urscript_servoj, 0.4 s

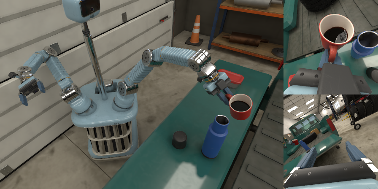R joints -16 -55 -20 139 36 29 127, 320 -262 236, 87 49 -7, 45 -84 -32, 94. L joints 34 15 13 50 -40 63 -15, 516 656 261, 45 56 -69, 34 -82 -45, 18. Torso joints 253. Camera 1011 262 815, -73 3 -68, 9 99 -6
servoj([-0.2845, -0.9628, -0.3457, 2.4236, 0.6232, 0.5130, 2.2160]) # right
rq_move(0) # right
servoj([0.5946, 0.2568, 0.2337, 0.8780, -0.7059, 1.1050, -0.2649]) # left
rq_move(206) # left
set_torso([0.253])

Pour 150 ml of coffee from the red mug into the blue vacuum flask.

servoj([-0.2859, -0.9630, -0.3473, 2.4238, 0.6232, 0.5134, 2.2149]) # right
servoj([0.4674, 0.2367, 0.2130, 0.9344, -0.9180, 1.1153, -0.1942]) # left
rq_move(255) # left
